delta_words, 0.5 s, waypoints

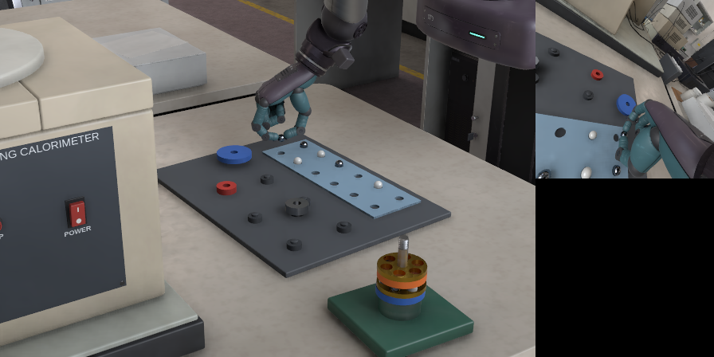R 17 596 1410, 0 100 -1, -98 0 -19, 2, tips 18 34 106, 19 57 108, 6 45 63, -10 42 56, -22 41 51. Base. Camera 631, 0 43 90, 100 1 0

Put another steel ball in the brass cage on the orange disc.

R right 13 up 66 near 41 cw 7 close 2t501505497i501493497m500500500r500502499l500500500 B500500500
